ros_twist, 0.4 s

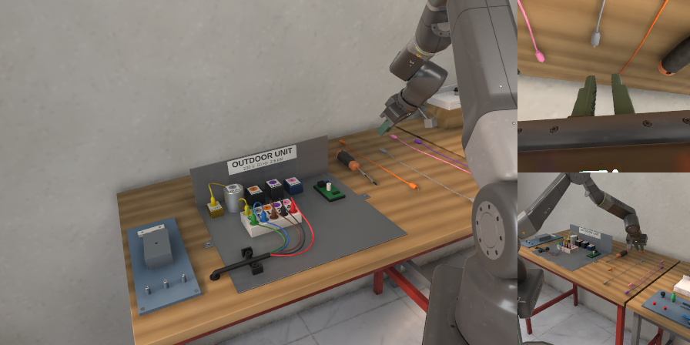R 360 -656 868, 50 -35 -79, 45 89 -10, 19. Base. Camera 168 496 1333, 43 -78 -46, -89 -44 -10

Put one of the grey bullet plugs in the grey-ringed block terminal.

twist: {linear: {x: -0.009, y: -0.029, z: -0.087}, angular: {x: 0.02, y: -0.36, z: -0.53}}
gripper: {position: 0.019}
cmd_vel: {linear: {x: 0.000, y: 0.000}, angular: {z: 0.000}}
